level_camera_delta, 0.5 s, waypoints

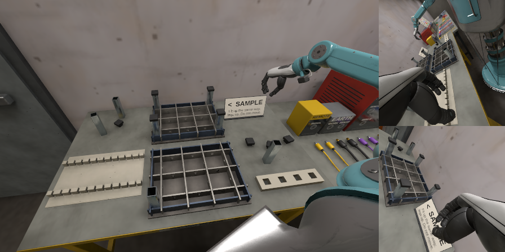R 341 368 590, 1 100 10, -63 -7 78, 11, tips 16 34 124, 21 60 125, 4 60 125. L -488 384 116, 0 100 0, -86 0 -51, 46, tips 15 -16 124, 21 -77 125, 4 -77 126. Base. Head -31 44. Camera 610, 0 70 72, 100 0 0

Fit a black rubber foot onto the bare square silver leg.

R562498484500515499501t500500500i500499500m500500500 L500500500500500500501t500500500i500501500m500500500 B500500500 E501500
